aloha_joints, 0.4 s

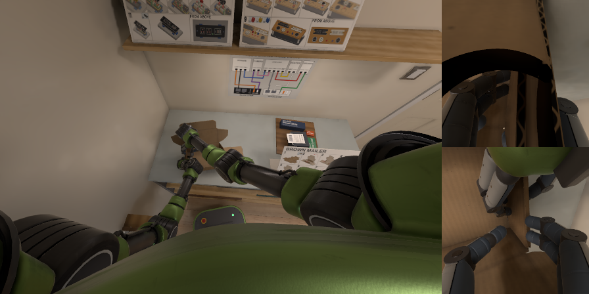R joints -34 35 42 -13 -86 -51, 553 123 86, 3 41 -91, 4 91 41, 25, tips 0 -21 145, 12 21 147, -12 21 147. L joints -25 -1 74 -56 -70 -32, 528 149 30, 62 0 -79, -1 100 0, 7, tips 0 10 144, 12 -14 146, -12 -14 147. Torso joints 758. Base. Camera 90 -12 965, 46 -8 -88, -18 -98 0
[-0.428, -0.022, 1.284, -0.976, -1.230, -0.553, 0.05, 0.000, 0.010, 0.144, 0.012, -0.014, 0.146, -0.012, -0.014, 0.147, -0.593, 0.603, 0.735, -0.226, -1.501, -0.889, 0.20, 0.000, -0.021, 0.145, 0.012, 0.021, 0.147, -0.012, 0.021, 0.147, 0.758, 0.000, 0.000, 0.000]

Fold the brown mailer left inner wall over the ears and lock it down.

[-0.427, -0.018, 1.282, -0.974, -1.234, -0.557, 0.04, 0.000, 0.010, 0.144, 0.012, -0.013, 0.146, -0.012, -0.014, 0.147, -0.607, 0.642, 0.594, -0.262, -1.452, -0.846, 0.07, 0.000, -0.021, 0.145, 0.012, 0.004, 0.144, -0.012, 0.000, 0.141, 0.757, 0.000, 0.000, 0.000]
